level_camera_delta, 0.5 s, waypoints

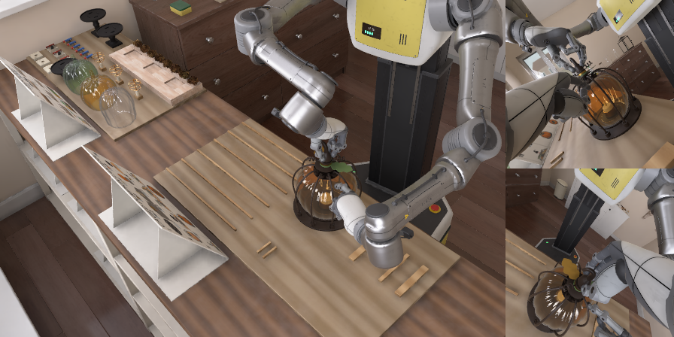R 106 903 984, -1 100 0, 75 1 66, 17, tips 16 33 133, 26 68 135, 6 66 134, -11 44 67. L 135 1013 874, -22 81 55, 31 59 -74, 0, tips 27 -85 102, 31 -119 131, 5 -44 71, -11 -41 63. Base. Camera 1903, -7 69 72, 99 10 0

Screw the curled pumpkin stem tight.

R498503500500620500485t503530488i497485495m500487495r500501494 L500505500498500499500t500500501i498516505m500500499r500500500 B500500500
